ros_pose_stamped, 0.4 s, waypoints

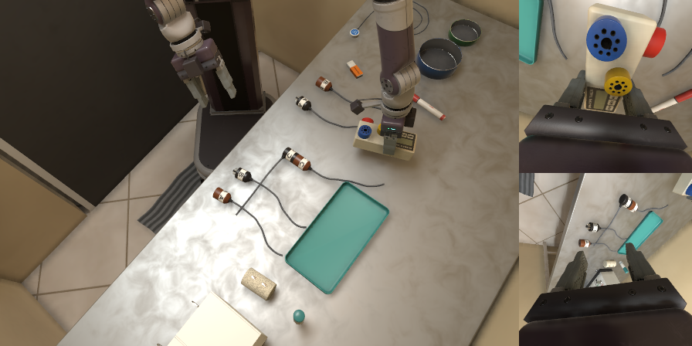R 391 71 236, 39 33 -86, -8 94 33, 65. L 436 498 78, 12 13 -98, -95 31 -8, 60. Camera 932 230 975, -42 -7 -91, 0 100 -8
right_pose: {position: {x: 0.3914, y: 0.0714, z: 0.2359}, orientation: {x: -0.003, y: 0.964, z: 0.173, w: 0.204}}
right_gripper: {position: 0.0649}
left_pose: {position: {x: 0.4363, y: 0.4984, z: 0.0784}, orientation: {x: -0.589, y: 0.803, z: 0.016, w: 0.086}}
left_gripper: {position: 0.0597}

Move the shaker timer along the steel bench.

right_pose: {position: {x: 0.4261, y: 0.0799, z: 0.1687}, orientation: {x: 0.061, y: 0.867, z: 0.418, w: 0.264}}
right_gripper: {position: 0.0550}
left_pose: {position: {x: 0.4070, y: 0.4011, z: 0.0800}, orientation: {x: -0.673, y: 0.736, z: -0.014, w: 0.072}}
left_gripper: {position: 0.0495}
